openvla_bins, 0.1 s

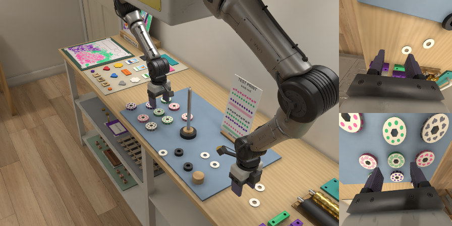R -46 -53 1547, 0 82 58, -76 38 -53, 66. L 242 241 1114, 0 81 58, 83 -33 45, 50. Camera 1737, 0 -81 -58

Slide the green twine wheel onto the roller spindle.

128 128 128 128 128 128 179 139 131 131 128 133 132 136
